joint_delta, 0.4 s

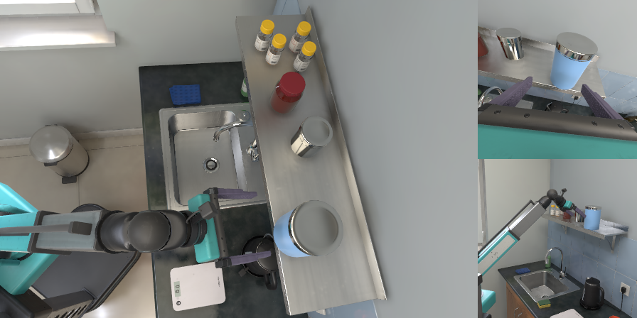R joints 57 134 226 10 -78 -14, 497 -609 1611, 59 -59 -54, -67 -74 7, 128. Torso joints 716. Camera 337 -548 2359, 33 8 -94, 59 -80 13

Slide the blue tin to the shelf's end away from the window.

R529496513526517523500
